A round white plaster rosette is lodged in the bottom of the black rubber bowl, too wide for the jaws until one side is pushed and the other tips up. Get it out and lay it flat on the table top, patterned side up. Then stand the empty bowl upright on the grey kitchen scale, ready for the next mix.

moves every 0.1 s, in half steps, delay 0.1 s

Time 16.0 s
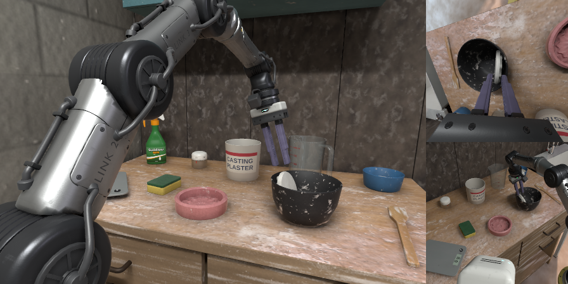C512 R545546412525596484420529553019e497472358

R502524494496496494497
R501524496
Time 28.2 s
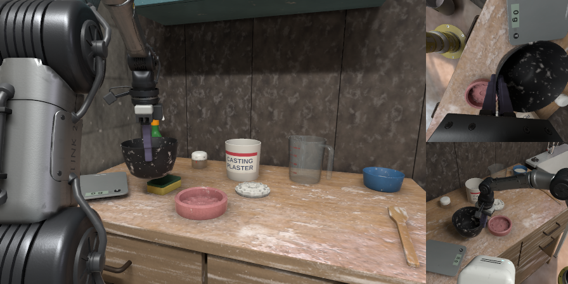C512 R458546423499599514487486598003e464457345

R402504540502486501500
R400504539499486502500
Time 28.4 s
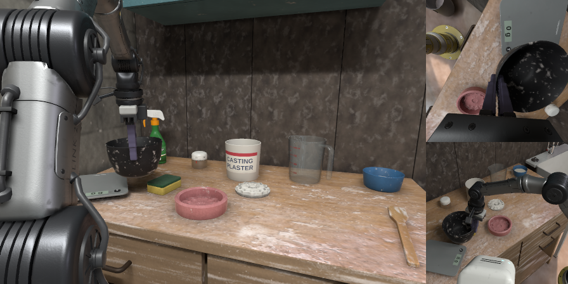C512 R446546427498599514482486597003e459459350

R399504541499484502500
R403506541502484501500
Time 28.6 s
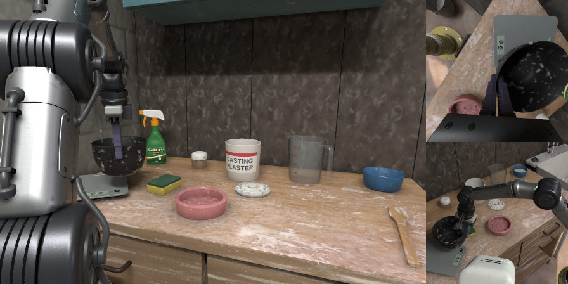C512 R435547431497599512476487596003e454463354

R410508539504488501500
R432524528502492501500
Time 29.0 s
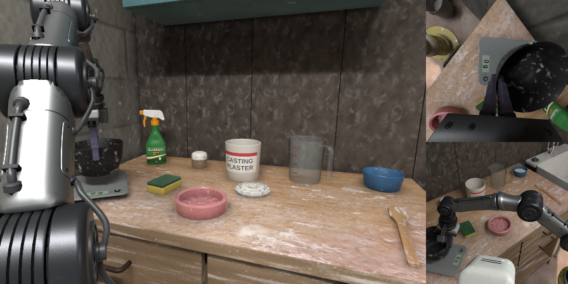C512 R418551438496599513468487594003e444472362

R495530502
R500520500
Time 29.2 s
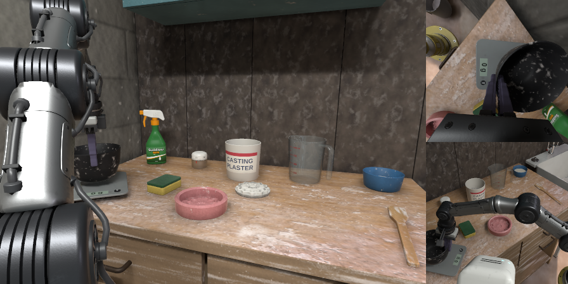C512 R416555439496599513467486593003e443474364

R502510501
R502504501
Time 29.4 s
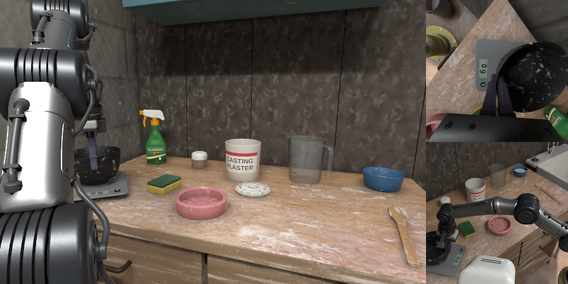C512 R416557439496599513467486593003e443475364

hold
R500500500500500500500
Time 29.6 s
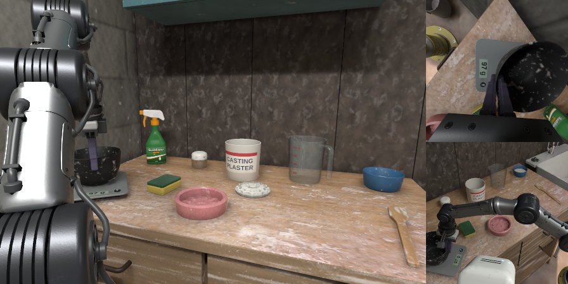C512 R416557439495599513467486593003e443475364

hold
R500502500500500500537
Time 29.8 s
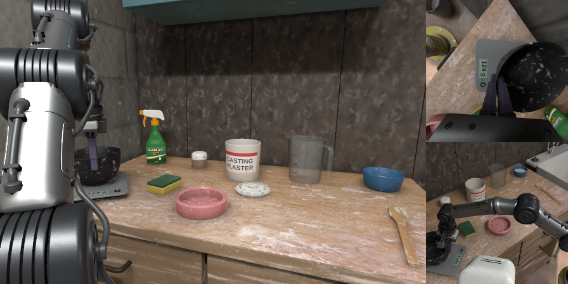C512 R416557439495599513467486593003e443475364

hold
hold
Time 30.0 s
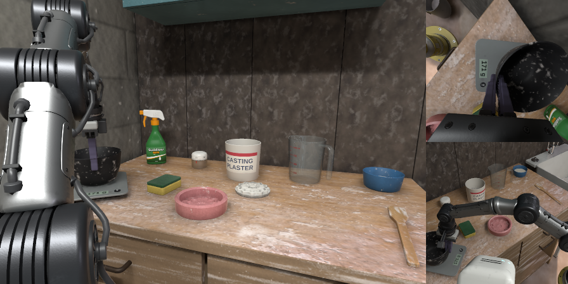C512 R416557439495599513467486593011e443475364

R500500500
hold
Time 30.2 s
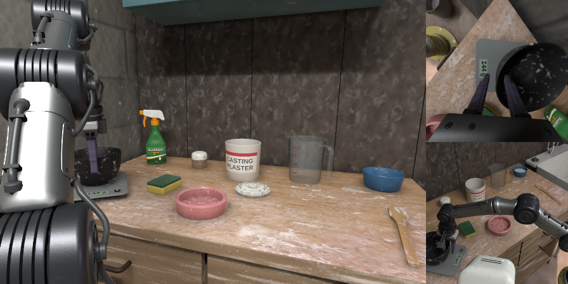C512 R416557439495599513467486593040e443475364

hold
R500498500
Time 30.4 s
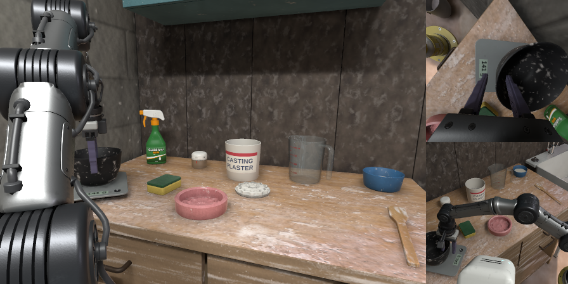C512 R416557439495599513467486593040e443475364

R501484498502500501500
R501468496506500502500
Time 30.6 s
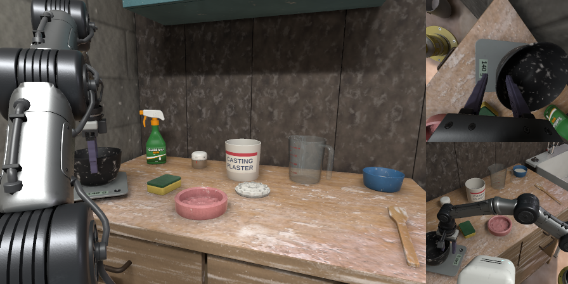C512 R416557439495599513467486593040e443475364

R504448489511500504500
R508432479515500506500
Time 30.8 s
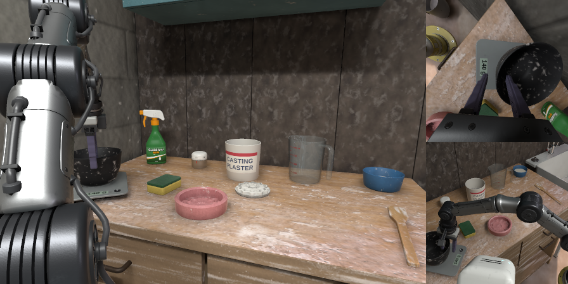C512 R417552438494598516467483593040e444473363

R512430462517500506500
R516442451519500505500
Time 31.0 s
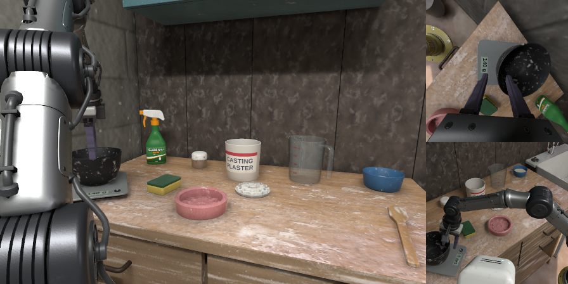C512 R418544435492597523468476592040e446466356

R513458460516500504500
R508476473507500503500
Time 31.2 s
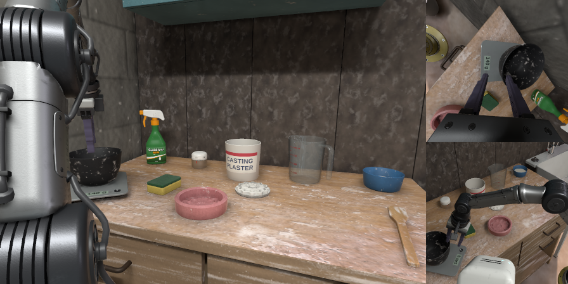C512 R420538430490595530468468589040e449459347

R505490487
R501498496500500500500
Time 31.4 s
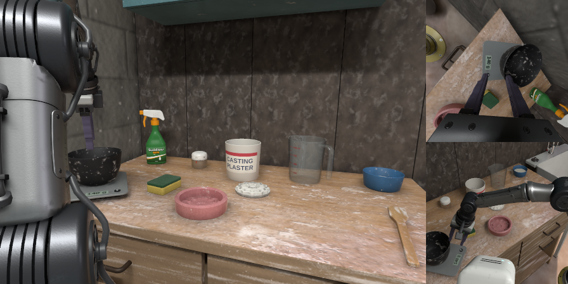C512 R420536427489594532469466589040e451456342

R500500500
hold
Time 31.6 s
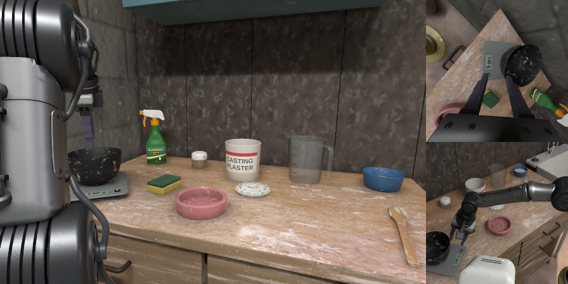C512 R420536427489594532469466589040e451456341

hold
hold
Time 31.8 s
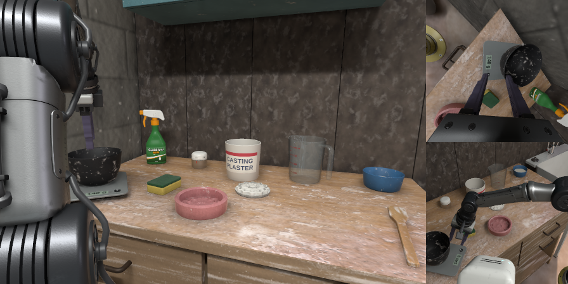C512 R421536427489594532469466589040e451456341

hold
hold
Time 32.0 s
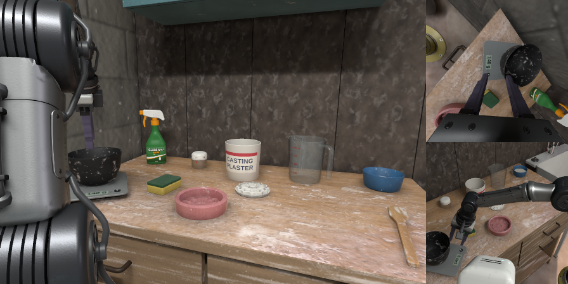C512 R421536427489594532469466589040e451456341

hold
hold
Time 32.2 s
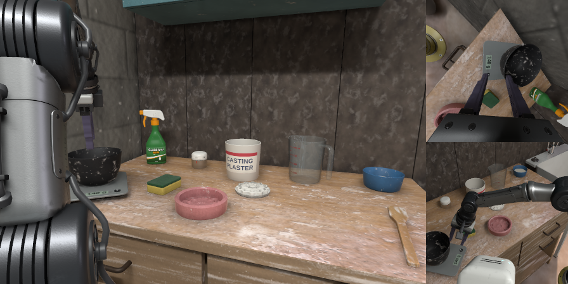C512 R421536427489594532469466589040e451456341

done
